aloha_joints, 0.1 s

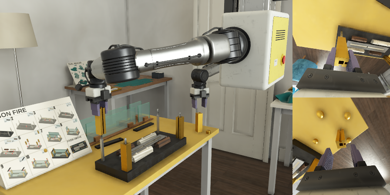R joints 61 58 -92 128 62 -79 -73, 354 -241 957, 0 0 -100, -56 -83 0, 50. L joints 78 67 -88 103 83 -82 36, 489 401 1060, 0 1 -100, -1 -100 -1, 30. Torso joints 457. Base. Camera -319 1151 1369, 59 -78 -23, -80 -60 -3
[1.367, 1.170, -1.543, 1.803, 1.450, -1.434, 0.634, 0.32, 1.070, 1.015, -1.607, 2.234, 1.077, -1.378, -1.281, 0.53, 0.457, 0.000, 0.000, 0.000]

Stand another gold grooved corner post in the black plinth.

[1.358, 1.168, -1.545, 1.800, 1.444, -1.424, 0.633, 0.00, 1.070, 1.015, -1.607, 2.234, 1.077, -1.378, -1.281, 0.53, 0.458, 0.000, 0.000, 0.000]
